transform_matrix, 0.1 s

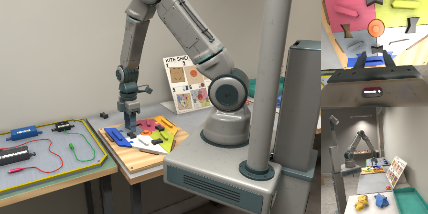R 467 -16 68, 0 0 -100, -87 49 0, 49. Base. Camera -199 815 569, 49 -79 -37, -85 -52 -1
matrix: -0.491 -0.871 0.001 0.467 -0.871 0.491 0.004 -0.016 -0.004 0.002 -1.000 0.068; gripper: 0.049
base: 0.000 0.000 0.000

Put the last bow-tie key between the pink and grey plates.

matrix: -0.461 -0.888 0.000 0.509 -0.888 0.461 0.004 -0.037 -0.004 0.001 -1.000 0.078; gripper: 0.050
